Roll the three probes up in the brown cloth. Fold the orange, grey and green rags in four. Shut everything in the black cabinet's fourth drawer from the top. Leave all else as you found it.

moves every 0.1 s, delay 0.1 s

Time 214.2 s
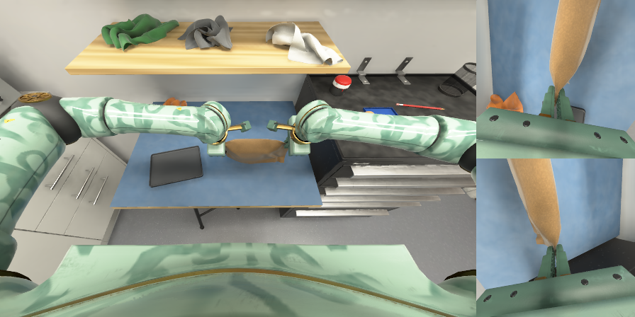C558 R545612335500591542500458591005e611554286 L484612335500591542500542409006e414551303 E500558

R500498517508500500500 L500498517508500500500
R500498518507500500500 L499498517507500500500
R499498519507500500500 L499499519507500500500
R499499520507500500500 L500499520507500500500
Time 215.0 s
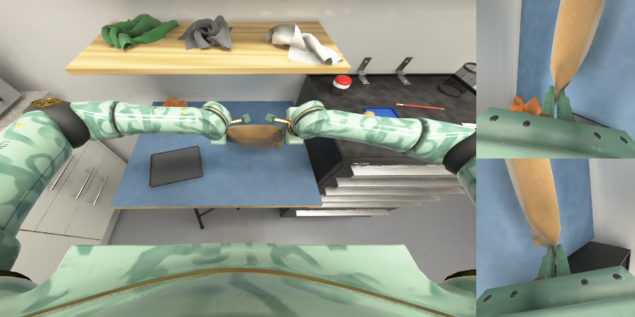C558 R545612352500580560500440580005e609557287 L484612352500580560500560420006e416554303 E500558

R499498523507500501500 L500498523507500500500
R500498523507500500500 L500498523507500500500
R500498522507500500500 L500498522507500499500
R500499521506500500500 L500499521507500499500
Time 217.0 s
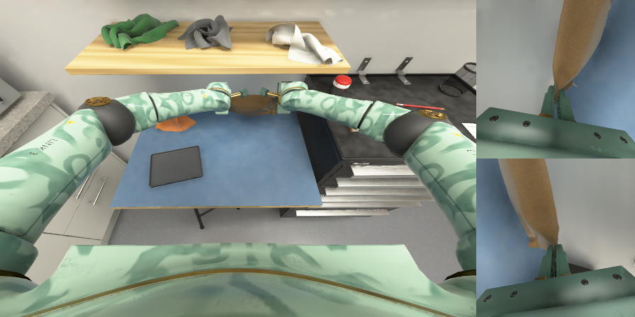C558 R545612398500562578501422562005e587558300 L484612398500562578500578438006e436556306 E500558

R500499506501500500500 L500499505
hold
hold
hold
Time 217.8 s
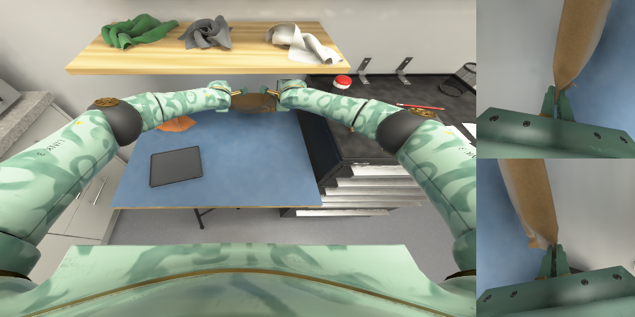C558 R545612401500561579501421561005e585558300 L484612401500561579500579439006e439556306 E500558

hold
hold
R500501500 L500500500
R500503500 L500502501
R500505500 L500505501
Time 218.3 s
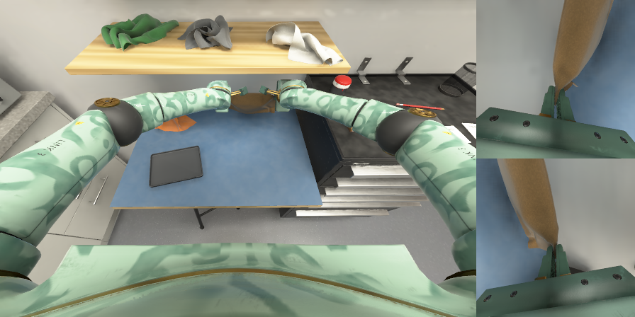C558 R545612401500561579501421561005e585559301 L484612401500561579500579439006e439556306 E500558

R500506500500500499500 L501506500
R500506500 L500506500
R500506500 L500506500
R500506500 L500506500
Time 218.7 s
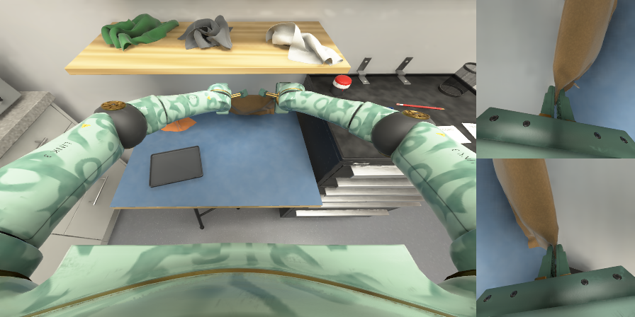C558 R545615401500562579500421562005e583560301 L484615401500561579500579439006e441558305 E500558

R500506499 L500507499
R500507498 L500507498
R500507498 L500507498
R500507498 L500506498
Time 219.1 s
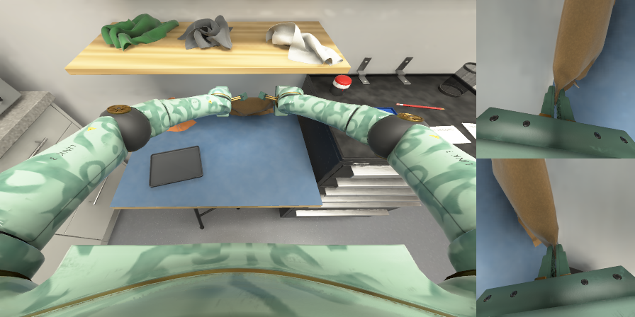C558 R545619401500562579500421562005e582561300 L484619401500561579500579439006e442559305 E500558

R500507498 L500506498
R500506497 L500506497499500500500
R500505497 L500506497
R500505496499500500500 L499506496499500500500
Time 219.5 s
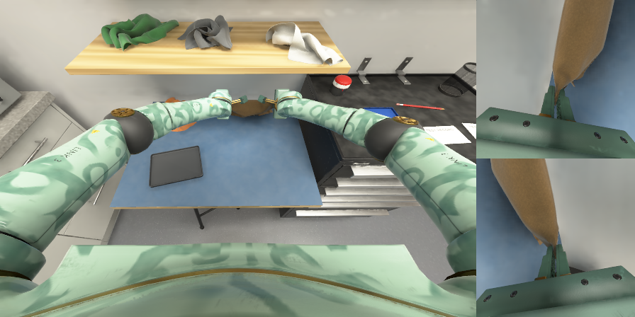C558 R545622400500562579500421562005e581563300 L485622400500562579500579438006e443561304 E500558

R500505495 L499505495
R500505494499500500500 L500504494499500500500
R501505493499500500500 L500504493499500500500
R501504493499500500500 L500504493499500500500
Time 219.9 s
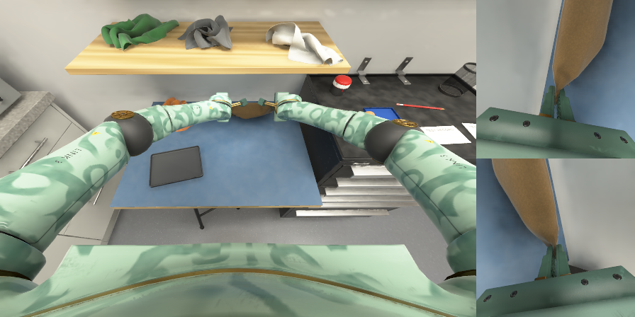C558 R545624398500563578500422563005e582564299 L484624398500563578500578437006e443562304 E500558

R500503493499500500500 L500504493499500500500
R499502493499500500500 L500503494
R500502495 L500502495499500500500
hold
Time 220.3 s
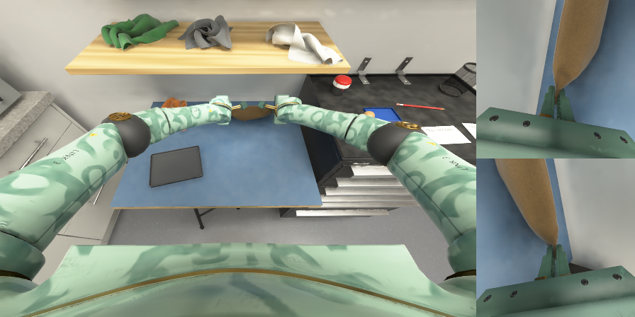C558 R545626396500564577500423564005e583565298 L484626396500564577500577436006e441563303 E500558

hold
R500499499
hold
L500499499
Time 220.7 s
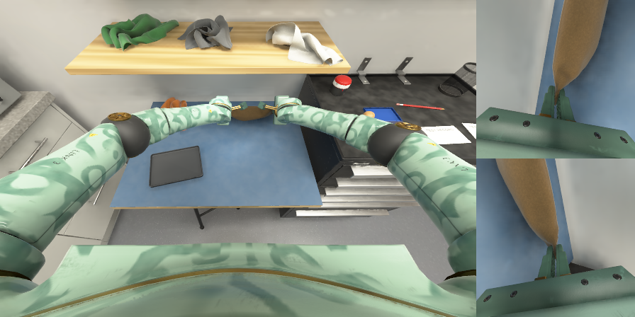C558 R545626395500564577500423564005e584565298 L484626396500564576500576436006e441563303 E500558

R500500497499500500500 L500500497499500500500e498496501
R500502495497500500500 L499501495498500500500
R501503493496500500500 L499502492497500500500
R500504491495500500500 L500504490495500500500
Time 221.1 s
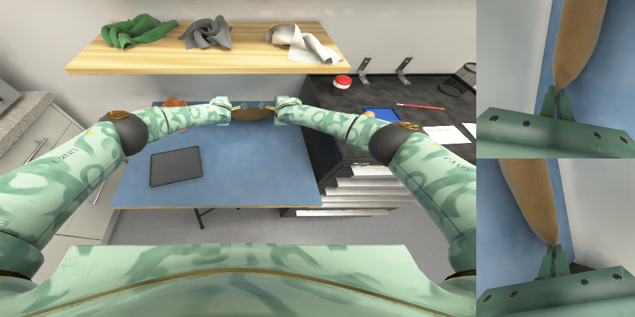C558 R545627394500566575500425566005e584565298 L484627394500566575500575434006e440562304 E500558

R500504490495500500500 L501504490495500500500
R500504490495500500500 L500504491495500500500
R500504491495500500500 L500504490495500500500
R500504491494500500500 L499504490495500500500
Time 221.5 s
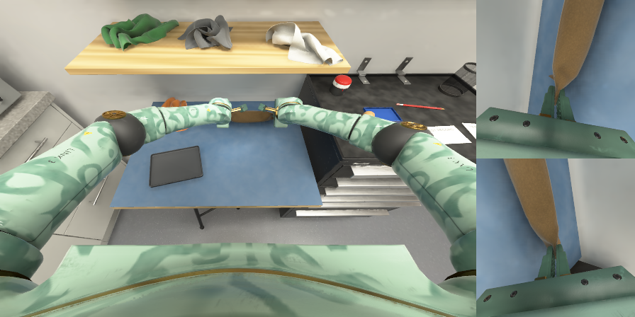C558 R545629390500571570500430571005e586565298 L484629390500571570500570429006e438562304 E500558

R500504491494500500500 L499504491494500500500
R500503491493500500500 L500504491493500500500
R500503491493500500500 L501503491493500500500
R500503491493500500500 L501503491493500500500
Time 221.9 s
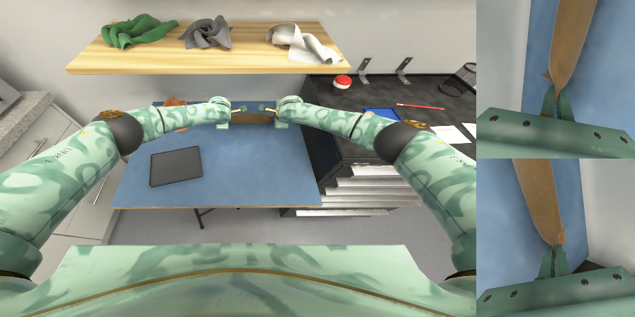C558 R545631387500578563500437578005e586564298 L484631387500577563500563423006e437562304 E500558

R500504491493500500500 L499503492493500500500
R501504492493500499500e497494503 L500503492493500500500
R500504493493500500500 L500504492493500500500
R500503493493500500500 L500504492493500500500
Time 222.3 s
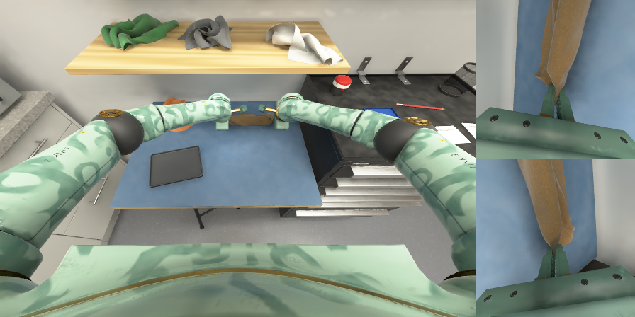C558 R545633383500584555500445584005e586563299 L484633383500583555500555417006e437562304 E500558

R500503492493500500500 L499503492492500500500
R500502493493500500500 L500502493493500500500
R500502493492500500500 L500502493493500500500
R500502493492500500500 L500503493493500500500
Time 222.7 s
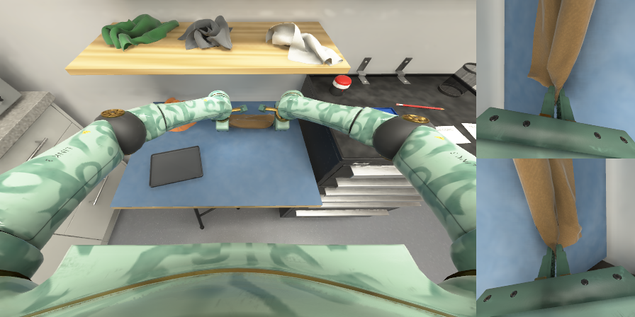C558 R545634380500589546500454589005e585562299 L484634380500589546500546411006e439561304 E500558

R500503493493500499500 L500503493493500500500
R500504493493500500500 L500503493493500500500
R500503494494500500500 L500503494494500500500
R500503495496500500500 L500503495496500500500
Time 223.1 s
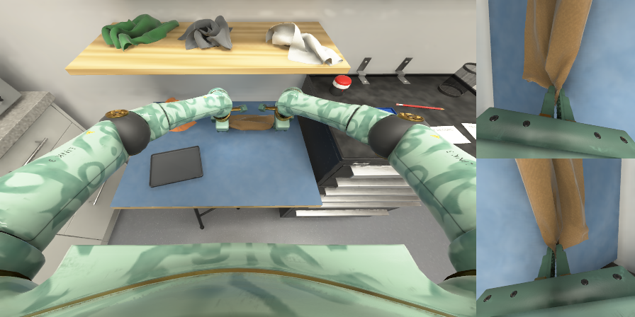C558 R545636378500593536500464593005e582561300 L484636378500593537500537407006e441562304 E500558

hold
R500501498
hold
hold
hold
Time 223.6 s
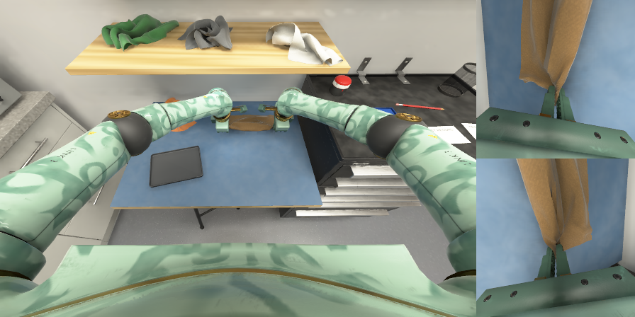C558 R545637377500594534500466594006e581562300 L484637377500594534500534406006e442562304 E500558

R501499495499500499500 L500499495499500500500
R501499489 L500499489
R501499483498500500500 L499499483498500500500
R501499478497500500500 L499499479497500500500e483496501
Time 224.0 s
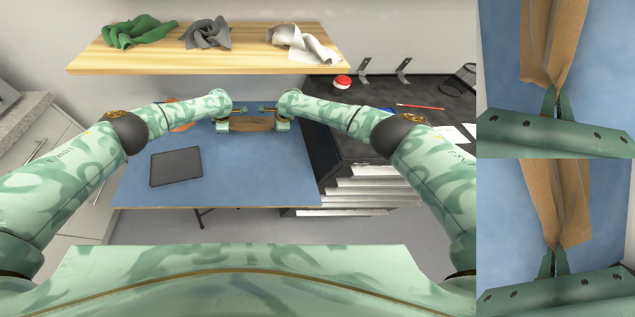C558 R545636374500594533500467594006e583561300 L484636374500594534500534406006e440562304 E500558

R501499476497500500500 L500499477497500500500
R500500477497500500500 L500499477497500500500
R500500477497500500500 L499499477497500500500
R500500476497500500500 L499500477497500500500
